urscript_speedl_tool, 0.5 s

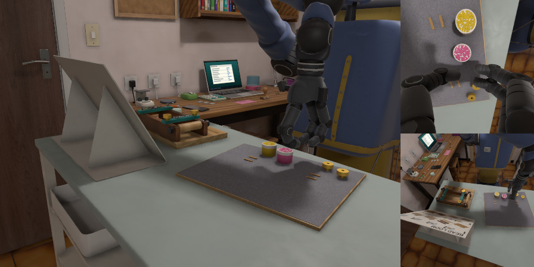R 255 259 751, -1 100 1, 82 0 57, 25, tips 0 -24 158, 15 22 160, -15 23 160. Base. Camera 319, 0 29 96, 100 0 0

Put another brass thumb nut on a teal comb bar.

speedl(in_tool([-0.110, 0.047, 0.017, 0.01, 0.00, -0.47]), a=5)
rq_move(214)
set_thumb([0.000, 0.000, 0.000])
set_index([0.000, 0.000, 0.000])
set_middle([0.000, 0.000, 0.000])
set_base([0.000, 0.000, 0.000])
